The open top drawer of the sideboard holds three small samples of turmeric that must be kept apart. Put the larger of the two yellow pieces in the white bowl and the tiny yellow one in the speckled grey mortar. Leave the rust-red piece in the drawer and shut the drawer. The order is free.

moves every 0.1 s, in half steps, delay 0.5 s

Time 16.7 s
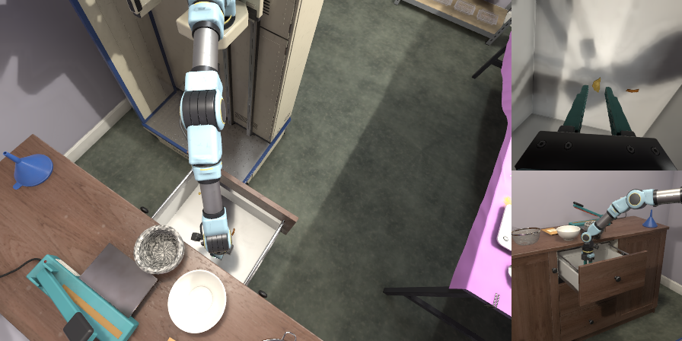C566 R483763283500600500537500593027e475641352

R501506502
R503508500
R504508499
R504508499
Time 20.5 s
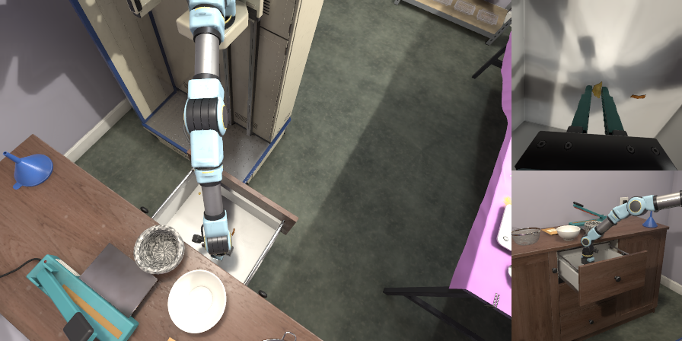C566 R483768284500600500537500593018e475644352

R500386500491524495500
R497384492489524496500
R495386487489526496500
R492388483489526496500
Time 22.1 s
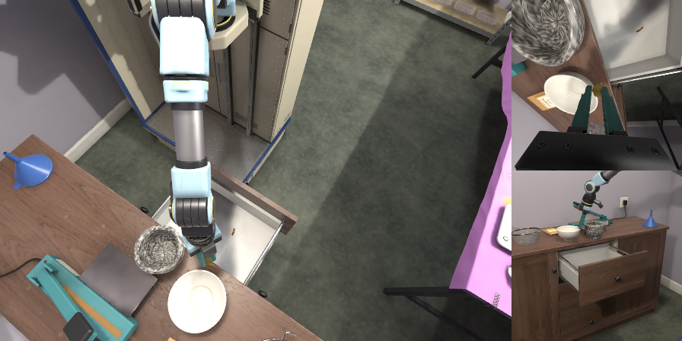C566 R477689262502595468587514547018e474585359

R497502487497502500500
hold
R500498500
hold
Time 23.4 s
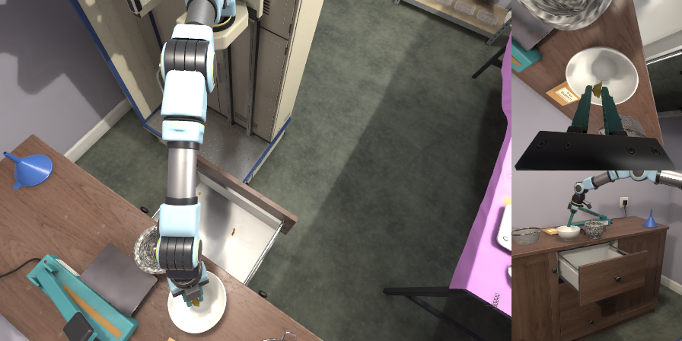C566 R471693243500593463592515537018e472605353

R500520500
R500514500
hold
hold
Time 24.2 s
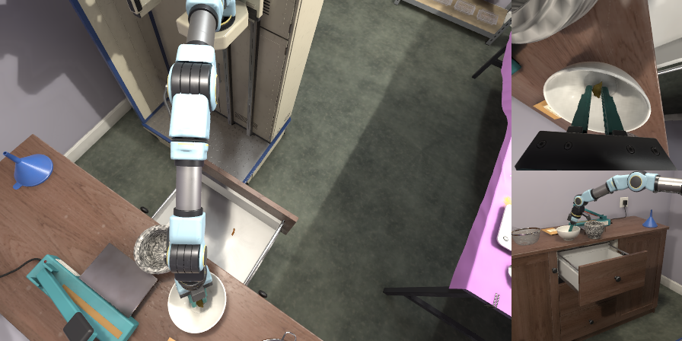C566 R472710242500592461592515537018e473618351

hold
hold
hold
R501486504501500502500
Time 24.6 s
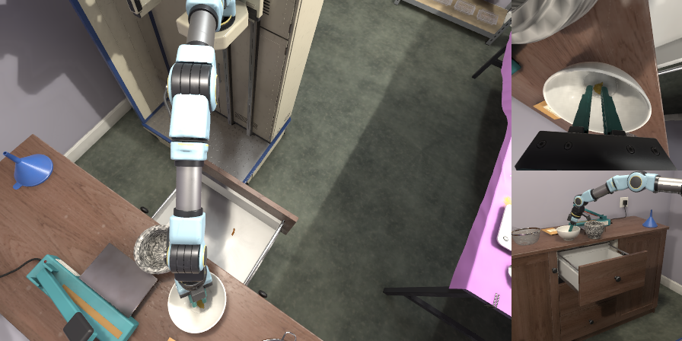C566 R472710242500592461592516537025e473618351

R500470510504500502500
R501446517507498502500
R501428527511498504500
R504418548513498507500
R507422568516496508500
R513448589519496508500
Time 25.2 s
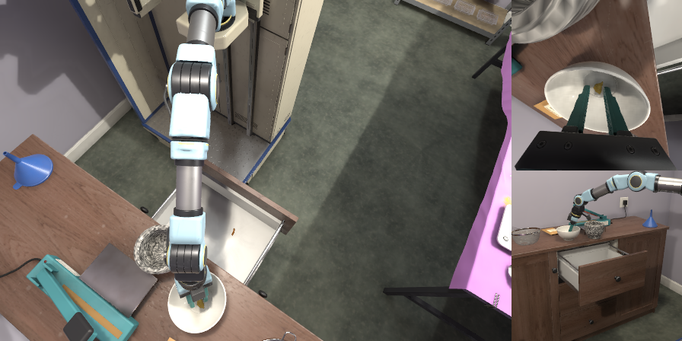C566 R472707243499593462592516537026e473616351

R514484603522496508500
R511516608522496508500
R504538606525496509500
R496554602526494510500
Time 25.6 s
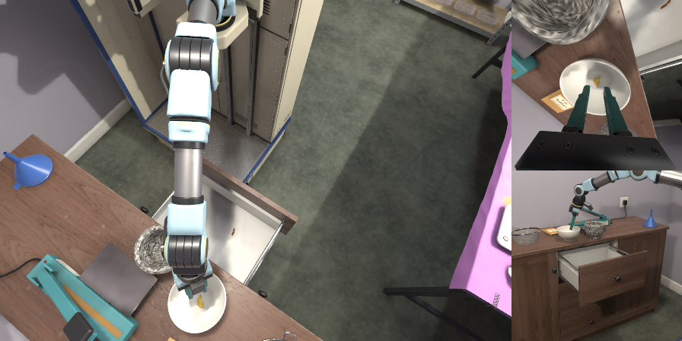C566 R472693250496595469590516540026e474603353

R491562596526494510500
R486566592525496509500
R482570590526496510500
R479572587526494510500
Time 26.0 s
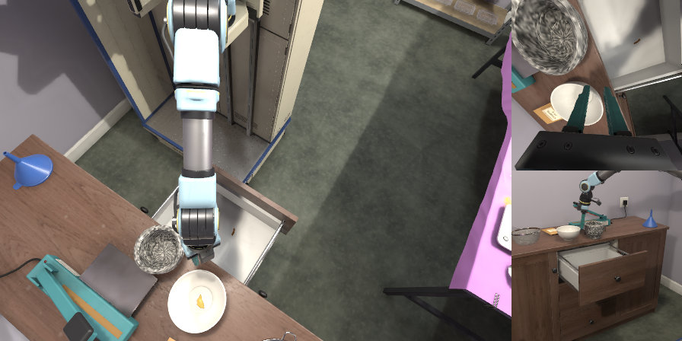C566 R475692271491598483588515545026e479584359

R478574583526494510500
R474574581524494512500
R476576580523496510500
R475578578523496510500
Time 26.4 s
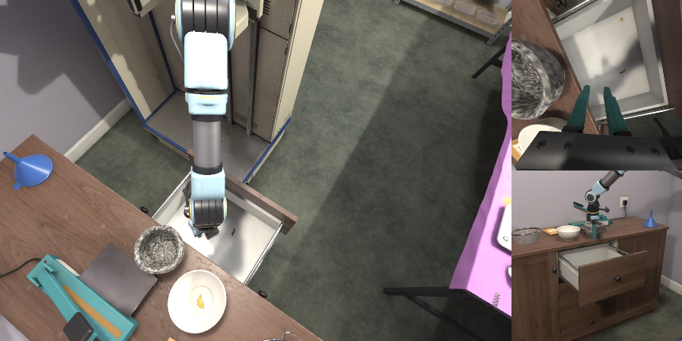C566 R472706291485599501585513551026e482584360

R474578574523494510500
R475580573523494510500
R476580570522496508500
R478582566519496508500
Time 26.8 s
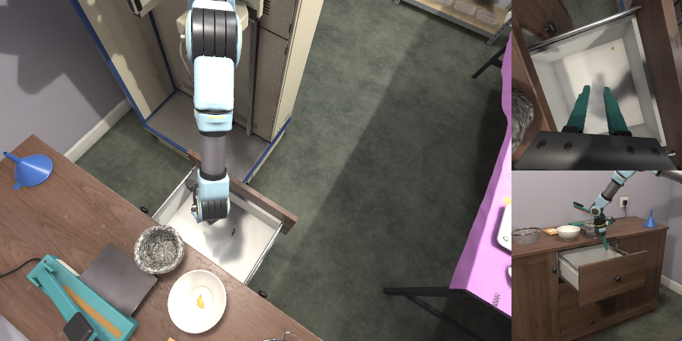C566 R468722309476596518582509557026e485591357

R480582562516496508500
R482576552515498506500
R486566541511498504500
R491548527507498502500
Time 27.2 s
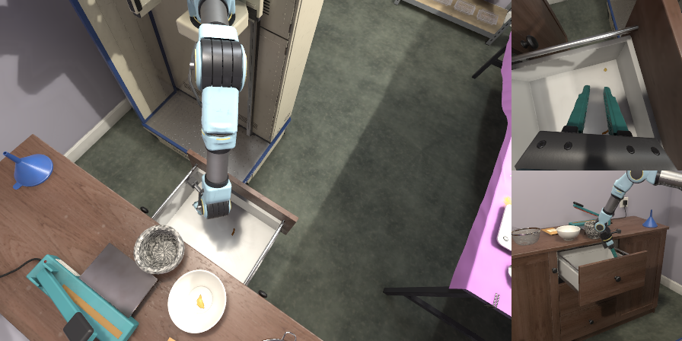C566 R462742327468588535579504561026e488609353

R494532518504498502500
R496520511
R499512506501500502500
hold
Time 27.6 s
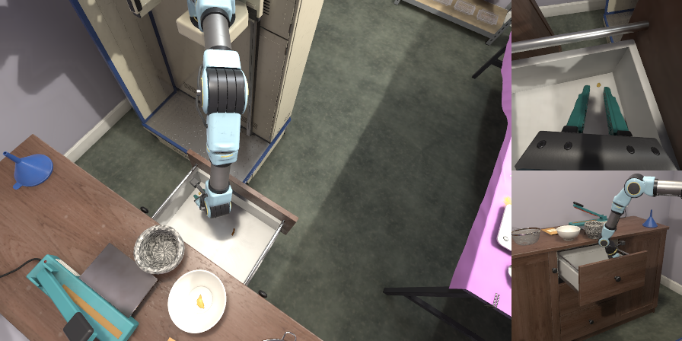C566 R458757337464583543578501563026e488622352

hold
hold
hold
R498498501500500500480
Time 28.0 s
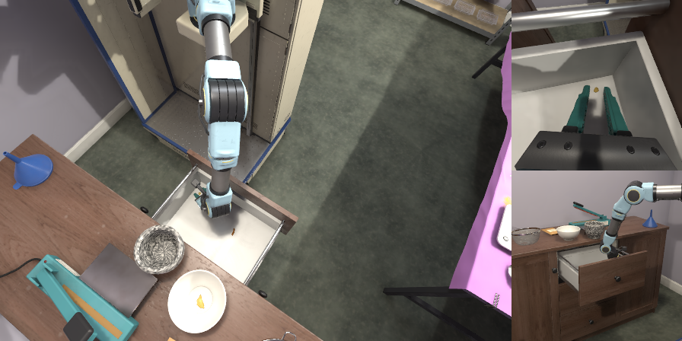C566 R457764341462581545577500564026e489631352

R497502502
R495504507
R495504507
R494504505
R493504508
R493504508499498498500
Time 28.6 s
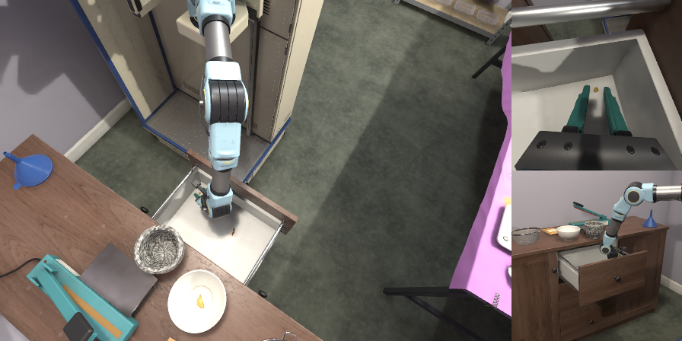C566 R457764341462581545577500564026e489632352

R495504507
R494506505
R495506504
R498508501
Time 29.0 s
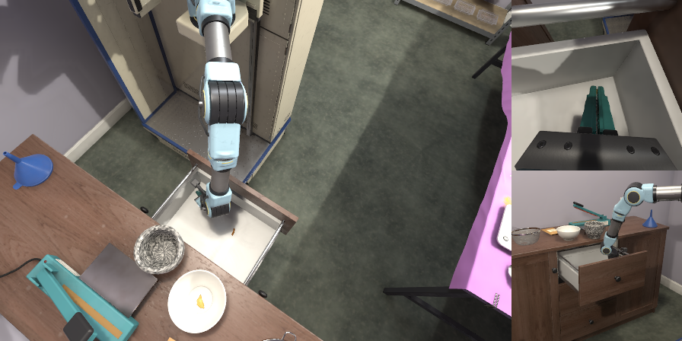C566 R456765342462581545577500564002e488632352

R501510502
R500510503
R500498500
R500498503
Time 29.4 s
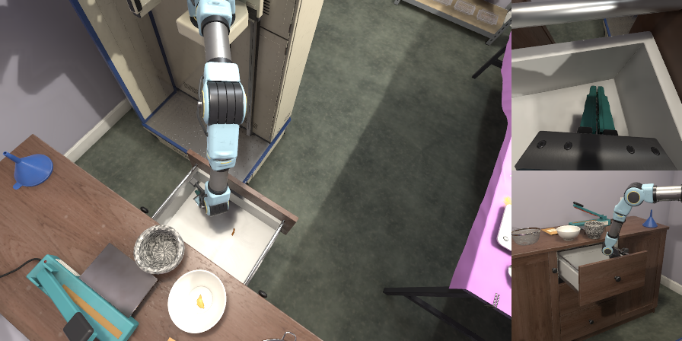C566 R454767343462581545577500564002e487633352

hold
hold
R500498500
hold
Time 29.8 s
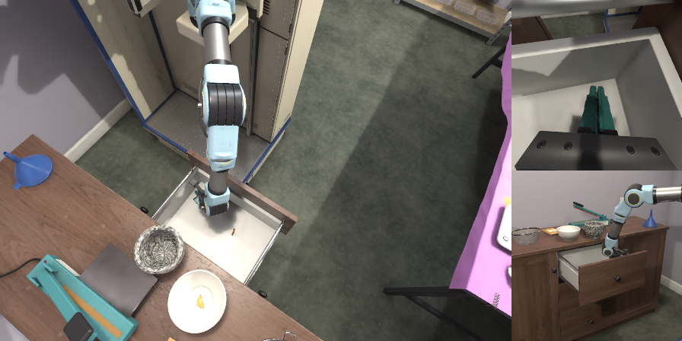C566 R454768343462581545577500564002e487634352

hold
R500500503
hold
R500502500
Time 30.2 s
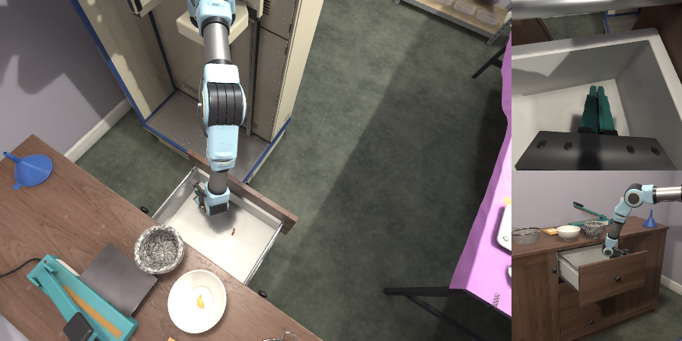C566 R454768343462581545577500564002e487634352

R500502500
hold
hold
R500500497
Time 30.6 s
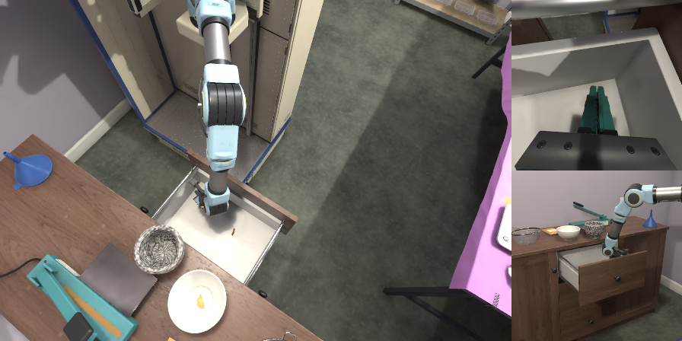C566 R454768343462581545577500564002e487634352

R502500493
R506502485
R508502478
R511502471
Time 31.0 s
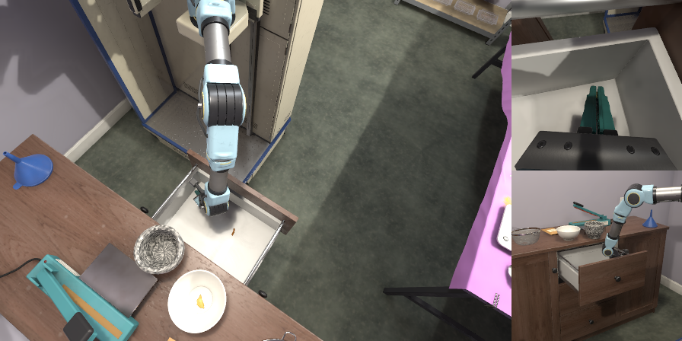C566 R454768343462581545577500564002e487634352

R513502467
R513502467
R511502469
R509504475
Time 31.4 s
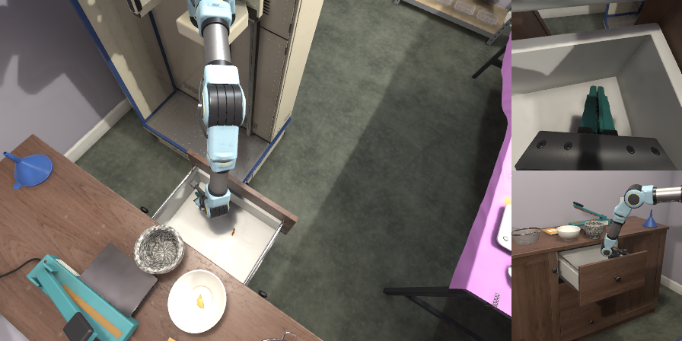C566 R455768341462581545577500564002e487635352

R506504485
hold
R502502499499500498500
hold
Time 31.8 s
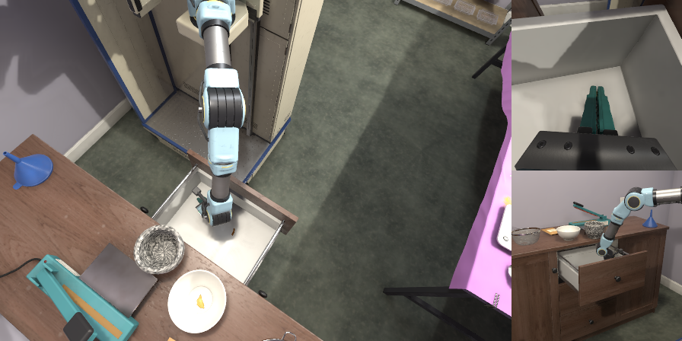C566 R458768334462581545577500564002e487639352

hold
R500496500498502497524
R498490501492504493500
R498490501483508491500
R503492500475512484500
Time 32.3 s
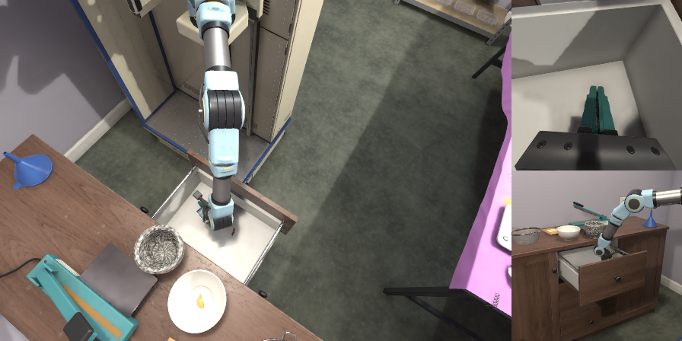C566 R459768332462581545577500564002e487641352

R503494500471514482500
R500496500471516482500
R503498500471516482500
R503498500471514482500
R501498502471514482500
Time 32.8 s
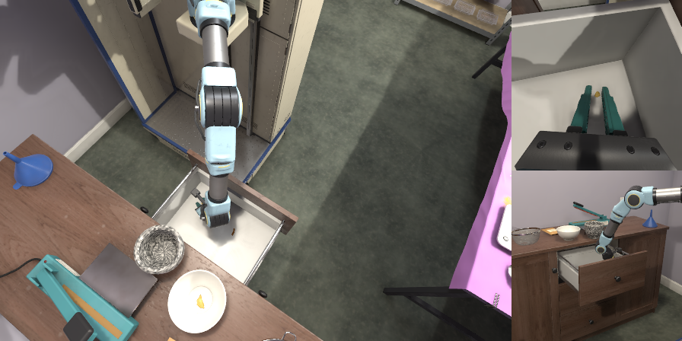C566 R459767332469586539579501561026e484631351

R498500501472514481500
R498500501474512483500
R500500500479510486500
R501500502488506491500
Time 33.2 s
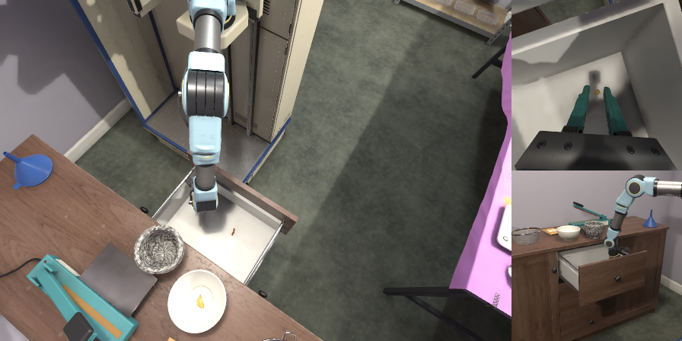C566 R459766332484596522586502551026e475620351

hold
hold
R500500500500500500494
R502502499
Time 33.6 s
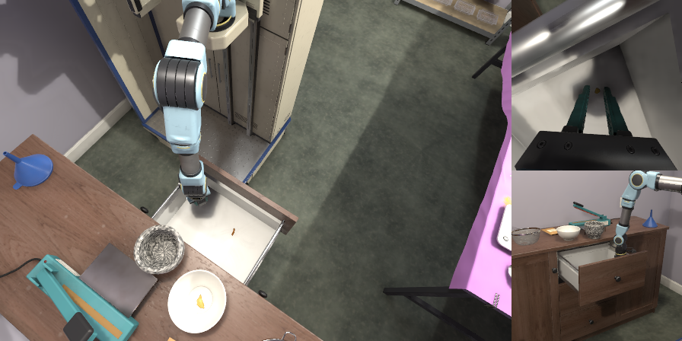C566 R459766332497600505590501543026e465615351

R503506498
R506508498
R506508498500500503500
R503508498
